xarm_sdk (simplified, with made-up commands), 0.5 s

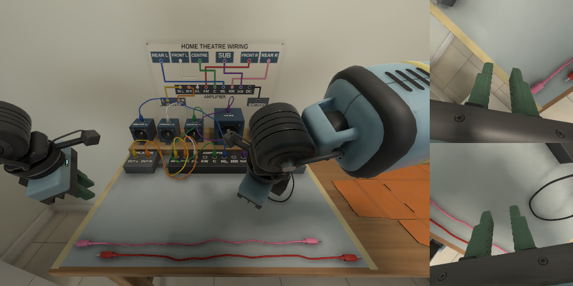R 460 -95 112, 29 -6 -96, 79 -55 27, 23. L 466 313 110, 26 1 -97, -85 -48 -23, 23. Base. Head 0 37. Camera 230 0 429, 80 0 -60, 0 -100 0
right.set_servo_cartesian([459.6, -95.1, 112.0, 164.1, -6.6, 57.2])
right.set_gripper_position(176)
left.set_servo_cartesian([466.0, 313.1, 110.1, -166.7, -6.7, -62.1])
left.set_gripper_position(176)
base.move(0.0, 0.0, 0.0)
head.move(0.1, 36.7)

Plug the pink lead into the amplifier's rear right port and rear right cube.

right.set_servo_cartesian([416.3, -177.9, 97.1, 167.6, 11.5, 68.7])
left.set_servo_cartesian([402.7, 318.7, 87.6, -169.2, 11.2, -71.1])
